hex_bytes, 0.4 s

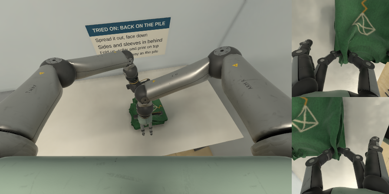R -8 692 269, -2 99 13, 21 13 -97, 1, tips 0 -22 144, 23 83 143, 0 -3 144, -23 78 145. L -46 688 446, 16 99 -5, 20 -9 -98, 2, tips 0 20 144, 23 -78 145, 0 1 144, -23 -87 141. Base. Head 0 57. Camera 845, 0 84 54, 100 0 0

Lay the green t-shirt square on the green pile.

73F8199117DF803819FFF80080080080080080080080080080080080071E7EB8F1800800800FFF800800800800800800800800800800800800800800800800800
